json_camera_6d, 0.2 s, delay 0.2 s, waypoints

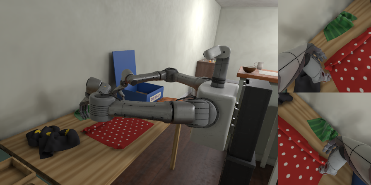R -156 81 1438, 16 97 20, -91 6 42, 53, tips 13 16 134, 25 86 136, 7 86 135, -12 86 132. L -311 152 1181, 13 98 16, 79 -1 -62, 55, tips 13 -16 134, 25 -86 135, 7 -87 135, -11 -87 132. Base. Camera 1426, 7 -95 -31
{"right": {"position": [-0.156, 0.081, 1.438], "rotation": [-0.389, 0.252, -0.886, -0.907, 0.062, 0.416], "gripper": 0.053, "thumb": [0.013, 0.016, 0.134], "index": [0.025, 0.086, 0.136], "middle": [0.007, 0.086, 0.135], "ring": [-0.012, 0.086, 0.132]}, "left": {"position": [-0.311, 0.152, 1.181], "rotation": [0.603, -0.206, 0.771, 0.787, -0.006, -0.617], "gripper": 0.055, "thumb": [0.013, -0.016, 0.134], "index": [0.025, -0.086, 0.135], "middle": [0.007, -0.087, 0.135], "ring": [-0.011, -0.087, 0.132]}, "base": [0.000, 0.000, 0.000]}

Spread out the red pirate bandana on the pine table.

{"right": {"position": [-0.140, 0.098, 1.466], "rotation": [-0.459, 0.236, -0.857, -0.867, 0.095, 0.490], "gripper": 0.065, "thumb": [0.012, 0.010, 0.134], "index": [0.025, 0.091, 0.136], "middle": [0.007, 0.091, 0.135], "ring": [-0.012, 0.092, 0.132]}, "left": {"position": [-0.316, 0.175, 1.186], "rotation": [0.582, -0.212, 0.785, 0.798, -0.040, -0.602], "gripper": 0.065, "thumb": [0.012, -0.010, 0.134], "index": [0.025, -0.092, 0.135], "middle": [0.006, -0.091, 0.135], "ring": [-0.011, -0.093, 0.132]}, "base": [0.001, 0.000, 0.000]}
